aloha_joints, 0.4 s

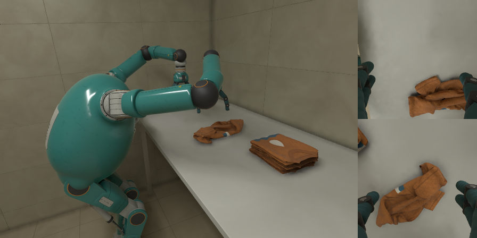R joints 108 75 -53 106 101 -104 -94, 497 -226 185, 6 3 -100, -89 46 -4, 119, tips 0 -69 146, 12 67 147, -12 67 147. L joints 142 55 -92 102 -63 85 73, 463 59 186, -1 0 -100, 100 0 -1, 126, tips 0 75 145, 12 -74 147, -12 -74 147. Torso joints 375. Base. Camera -21 -1042 490, 36 87 -34, 91 -40 -5
[2.475, 0.964, -1.604, 1.781, -1.091, 1.476, 1.277, 1.00, 0.000, 0.075, 0.145, 0.012, -0.074, 0.147, -0.012, -0.074, 0.147, 1.878, 1.307, -0.920, 1.854, 1.764, -1.815, -1.632, 0.94, 0.000, -0.069, 0.146, 0.012, 0.067, 0.147, -0.012, 0.067, 0.147, 0.375, 0.000, 0.000, 0.000]

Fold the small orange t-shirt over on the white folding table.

[2.465, 0.921, -1.606, 1.771, -1.103, 1.454, 1.304, 1.00, 0.000, 0.075, 0.145, 0.012, -0.074, 0.147, -0.012, -0.074, 0.147, 1.835, 1.364, -0.890, 1.918, 1.804, -1.825, -1.813, 0.94, 0.000, -0.069, 0.146, 0.012, 0.067, 0.147, -0.012, 0.068, 0.146, 0.375, 0.000, 0.000, 0.000]
